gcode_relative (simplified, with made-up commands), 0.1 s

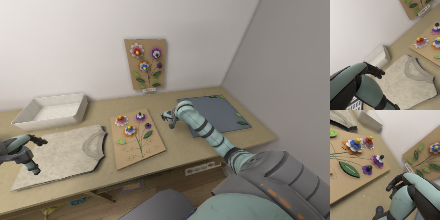R 449 -275 95, 1 1 -100, 99 15 1, 24, tips 13 14 91, 13 65 92, 6 37 62. L 419 206 253, 0 0 -100, -100 0 0, 81, tips 13 10 103, 18 -89 104, 3 -90 105. Base. Head -30 40. Camera 114 -43 606, 60 -38 -70, -50 -87 5

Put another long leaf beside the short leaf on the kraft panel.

T1 G91 G1 X-7.7 Y-22.9 Z0.1 A0.0 B0.0 C-2.2 S24.2
